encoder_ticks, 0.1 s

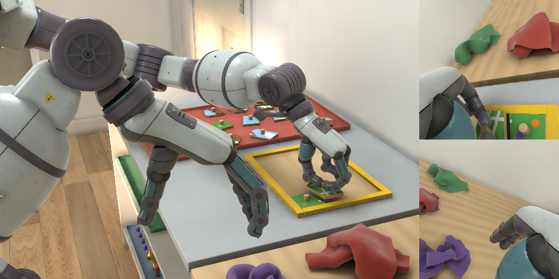R joints 63 54 -7 118 53 -98 27, 681 -397 263, 0 0 -100, 100 0 0, 119, tips 21 -14 152, 30 130 154, 6 130 155. L joints 84 34 -57 84 52 -58 11, 884 113 26, 4 -2 -100, -86 50 -5, 0, tips 24 -43 132, 27 -70 134, 9 -56 78. Torso joints 410. Base. Camera 787 -1026 654, -13 90 -41, 99 12 -4
2763,2659,1963,3396,2649,935,2358,119,21,-14,152,30,130,154,6,130,155,2999,2431,1405,3003,2643,1390,2175,0,24,-43,132,27,-70,134,9,-56,78,410,0,0,2048

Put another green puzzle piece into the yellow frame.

2763,2659,1963,3396,2649,935,2357,119,21,-14,152,30,130,154,6,130,155,2999,2429,1402,3001,2636,1385,2182,0,25,-52,129,29,-62,130,9,-56,78,410,0,0,2048
